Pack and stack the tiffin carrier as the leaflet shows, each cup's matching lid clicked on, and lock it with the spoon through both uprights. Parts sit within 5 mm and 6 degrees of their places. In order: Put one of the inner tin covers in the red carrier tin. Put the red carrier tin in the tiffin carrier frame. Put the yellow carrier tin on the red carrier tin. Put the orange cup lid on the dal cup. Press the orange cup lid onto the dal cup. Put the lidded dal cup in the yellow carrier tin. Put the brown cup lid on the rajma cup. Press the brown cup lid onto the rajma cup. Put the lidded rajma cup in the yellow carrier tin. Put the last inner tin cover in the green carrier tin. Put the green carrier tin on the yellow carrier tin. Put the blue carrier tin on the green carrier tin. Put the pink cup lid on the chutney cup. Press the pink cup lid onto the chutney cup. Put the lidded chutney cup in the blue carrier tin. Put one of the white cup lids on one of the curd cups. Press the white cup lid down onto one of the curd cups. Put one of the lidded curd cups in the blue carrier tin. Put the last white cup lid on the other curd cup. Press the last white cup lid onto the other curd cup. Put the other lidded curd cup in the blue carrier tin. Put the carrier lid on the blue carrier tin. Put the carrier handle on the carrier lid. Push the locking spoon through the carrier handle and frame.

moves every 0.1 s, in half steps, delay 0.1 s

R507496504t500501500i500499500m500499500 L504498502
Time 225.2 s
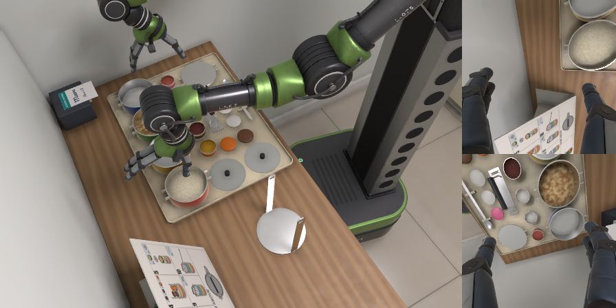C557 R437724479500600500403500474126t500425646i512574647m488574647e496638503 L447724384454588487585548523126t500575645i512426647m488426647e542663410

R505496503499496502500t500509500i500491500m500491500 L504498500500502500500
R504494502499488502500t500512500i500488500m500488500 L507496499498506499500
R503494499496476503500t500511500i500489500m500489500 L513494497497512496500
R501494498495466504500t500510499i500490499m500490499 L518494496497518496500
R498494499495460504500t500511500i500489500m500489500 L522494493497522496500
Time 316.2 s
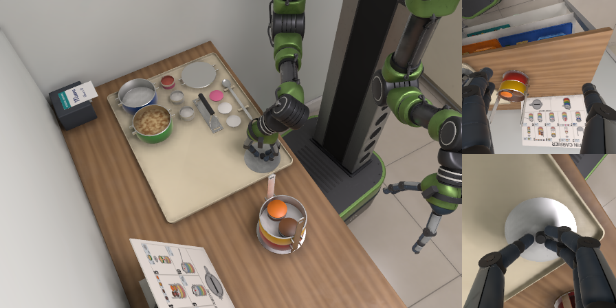C557 R512776428500600500598500481013t500485646i512516647m488514647e534724511 L591731355458591492519500402126t500575645i512426647m488426647e603726450

Rt500506500i500495500m500494500
Rt500500499i500495500m500499500
Rt500500499i500495500
Rt500504498i500499499m500496498
Rt500509497i500497498m500493498
Rt500513495i500495497m500490496
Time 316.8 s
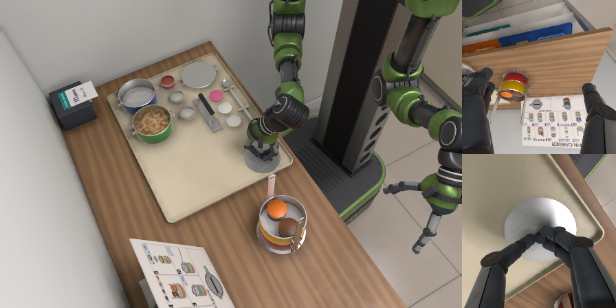C557 R512776428500600500598500481006t500488646i512510647m488511647e534724511 L591731355458591492519500402126t500575645i512426647m488426647e603726450

Rt500512496m500491497
R501498503i500494498m500491497
R501494503m500490497
R501486503
R499474502
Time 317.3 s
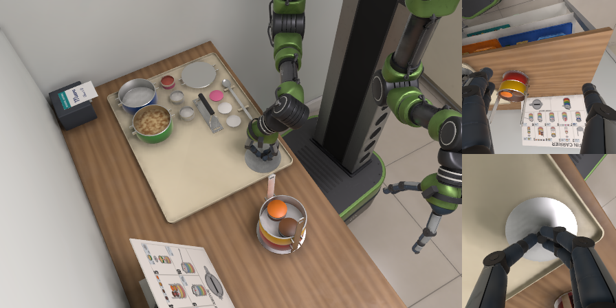C557 R512776428500600500598500481004t500490646i512510646m488511647e534724511 L591731355458591492519500402126t500575645i512426647m488426647e603726450

R499464502t500511495i500493497m500490496
R499470502
Rm500489495
R501494503
hold
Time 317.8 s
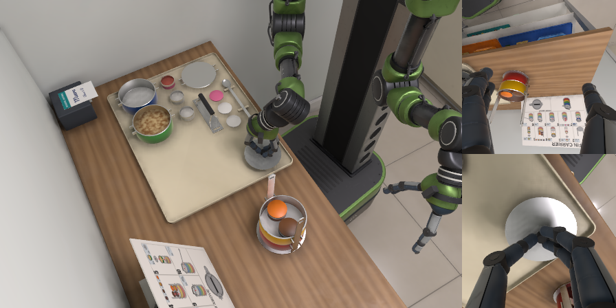C557 R512771428500600500598500481004t500490645i512510646m488511647e534724511 L591731355458591492519500402126t500575645i512426647m488426647e603726450

hold
R473492509500502500500
R442484517500504500500
R408478525500506500500
R391474529500508500500
R381474531500510500500
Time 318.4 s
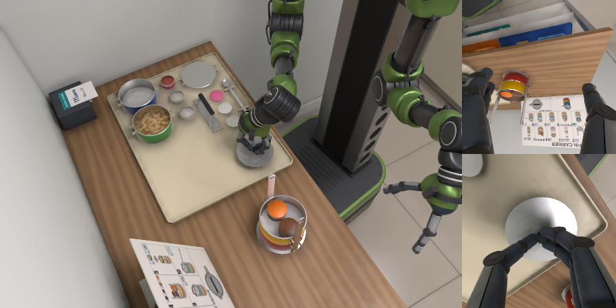C557 R504769430500600500598500479004t500490645i512510646m488511647e533724512 L592731355458591492519500402126t500575645i512426647m488426647e603726450

R379472530499514502500
R378474532499516502500
R378476532499518502500
R379476534501518503500
R379478539502518501500
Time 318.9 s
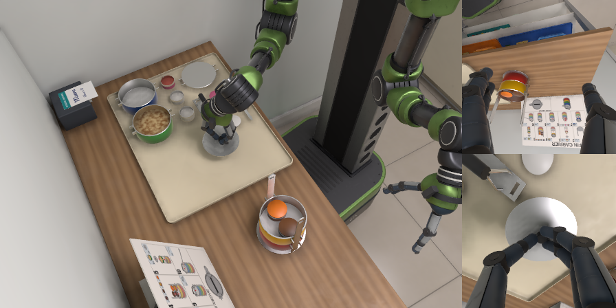C557 R478763437501600499595499469004t500490645i512510646m488511647e526723511 L591731355458591492519500402126t500575645i512426647m488426647e603726450

R381478544502518501500
R380480546499516502500
R383484548499516502500
R382488550499516502500
R384492551499514502500
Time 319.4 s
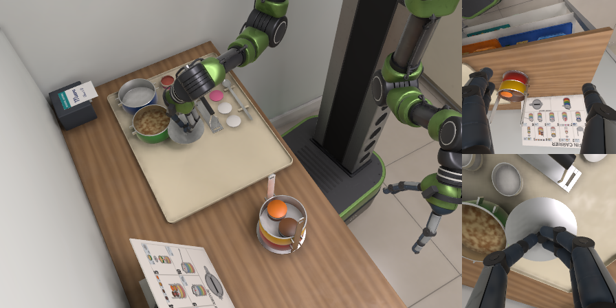C557 R451759447501600500590499457004t500490645i512510646m488511647e517721507 L591731355458591492519500402126t500575645i512426647m488426647e603726450

R386498551501514503500
R400506545501512503500
R421512536502510501500
R452510523500506500500
hold
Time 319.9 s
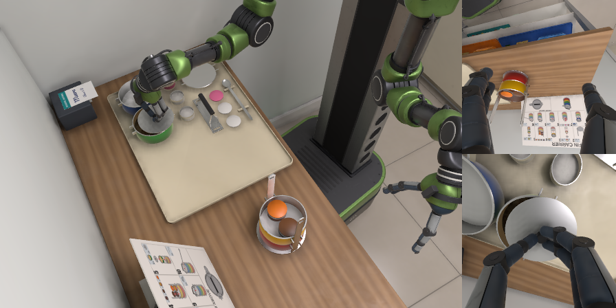C557 R428760457500600500586500448004t500490645i512510646m488511647e506717506 L591731355458591492519500402126t500575645i512426647m488426647e603726450

hold
hold
R502498501499500502500
hold
R502506501
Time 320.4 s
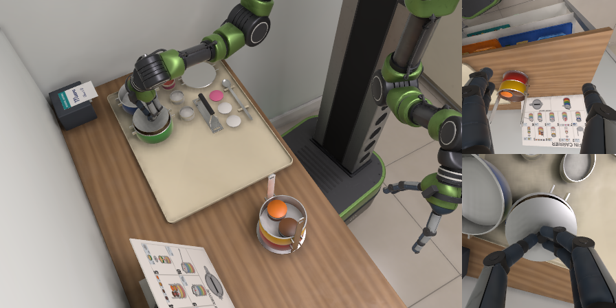C557 R425760458500600500585500447004t500490645i512510646m488511647e504717505 L591731355458591492519500402126t500575645i512426647m488426647e603726450

R502520501
R501532503
R501534503
R501532503
R502530501
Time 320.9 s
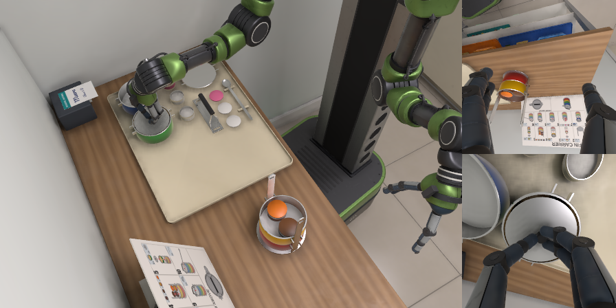C557 R425766458500600500585500447004t500490645i512510646m488511647e505717506 L591731355458591492519500402126t500575645i512426647m488426647e603726450

R502524501
hold
hold
R501500503
hold
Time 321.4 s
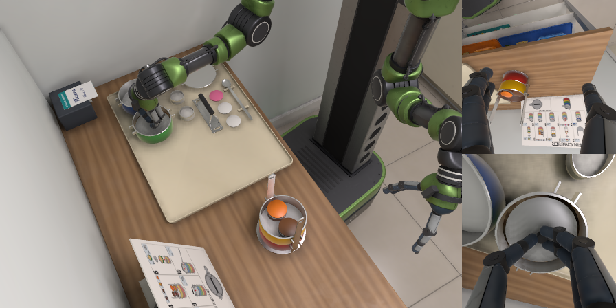C557 R425769458500600500585500447003t500490645i512510646m488511647e505717506 L591731355458591492519500402126t500575645i512426647m488426647e603726450

hold
Rt500506498i500496499m500495499
Rt500499500i500499500m500499500
Rt500498500i500502500m500502500
Rt500497500i500503500m500503500
Rt500497500i500504500m500504500
Rt500492500i500508500m500508500
Rt500491500i500509500m500508500
Rt500491500i500505500m500508500
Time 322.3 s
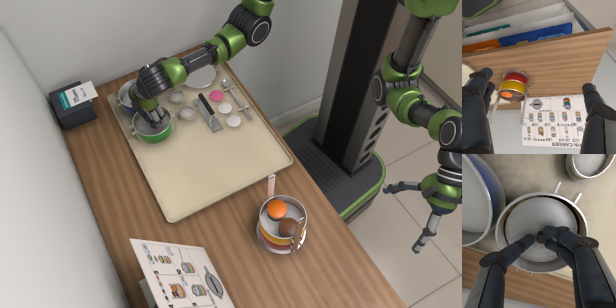C557 R425769458500600500585500447015t500484645i512516646m488516647e505717506 L591731355458591492519500402126t500575645i512426647m488426647e603726450

Rm500505499
Rt500496500
R502488501t500499500m500501500
R502464501t500506498i500496499m500495499
R503446499t500514496i500491497m500489498
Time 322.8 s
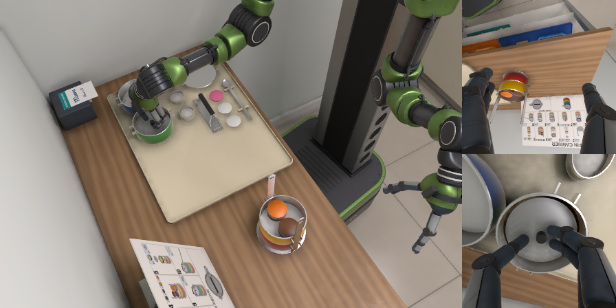C557 R425769458500600500585500447027t500477645i512520646m488522646e505717506 L591731355459591492519500402126t500575645i512426647m488426647e603726450

R504438500t500520492i500486495m500484495
R507450499t500499501i500500501m500500501
R504468500t500491503i500507502m500506502
Rt500488505i500509503
hold
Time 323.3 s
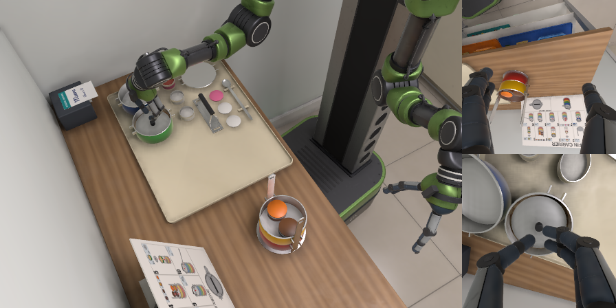C557 R426758458500600500585500447015t500483644i512515646m488516646e505717505 L591731355458591492519500402126t500575645i512426647m488426647e603726450

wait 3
R502500501
hold
hold
Rt500491500i500509500m500509500
Rt500483500i500518500m500517500
Rt500476500i500524500m500524500
Rt500473500i500528500m500527500
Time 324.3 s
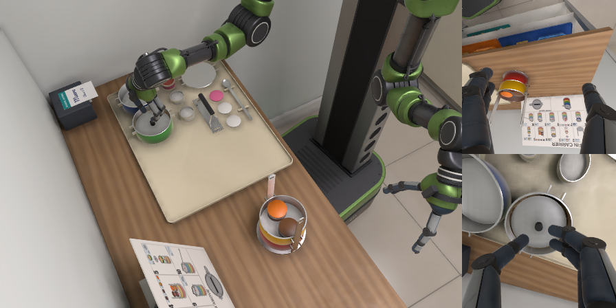C557 R426759457500600500585500447042t500470645i512529646m488529646e505717505 L591731355458591492519500402126t500575645i512426647m488426647e603726450

Rt500472500i500528500m500528500
Rt500472500i500525500m500529500
Rt500477500i500521501m500521501
Rm500512500
Rt500492499i500509499m500508499
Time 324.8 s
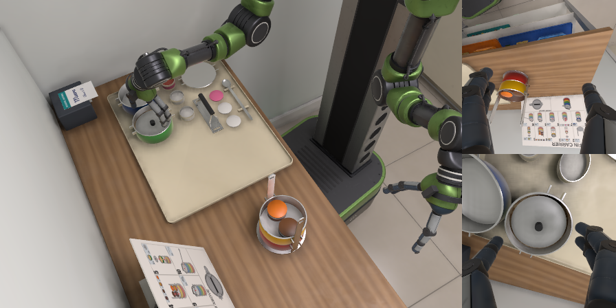C557 R426759457500600500585500447115t500432646i512564647m488566647e505717505 L591731355458591492519500402126t500575645i512426647m488426647e603726450

Ri500505499
R501516503
R501536503
R501550503
R501552503
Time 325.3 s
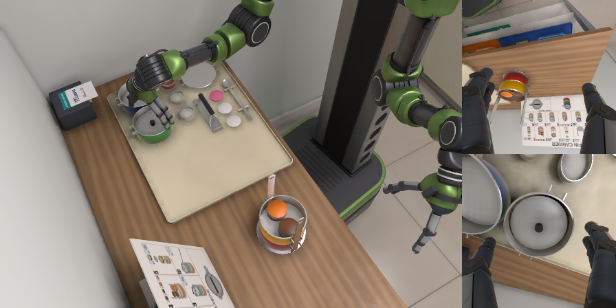C557 R426761458500600500585500447126t500425645i512574647m488574647e505717506 L591731355458591492519500402126t500575645i512426647m488426647e603726450

R501538503
R501520503500500500500
hold
Rt500503500i500497500m500497500
Rt500506500i500495500m500495500
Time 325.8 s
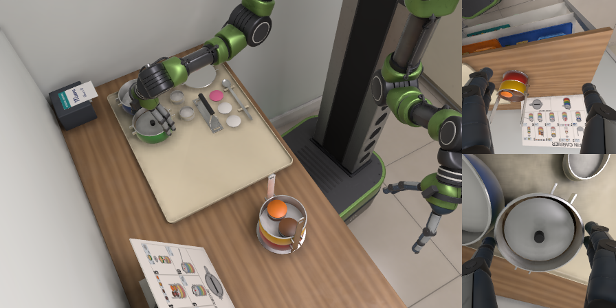C557 R426769458500600500585500447126t500425645i512573647m488573647e505717506 L591731355458591492519500402126t500575645i512426647m488426647e603726450

Ri500495500m500495500
Rt500505500i500495500m500495500
Rt500500501i500495500m500495500
Rt500505502i500497501m500497501
Rt500511503i500494502m500494502
Rt500518504i500491503m500491503
Ri500490503m500489503
R502496501t500515503i500488503m500487503
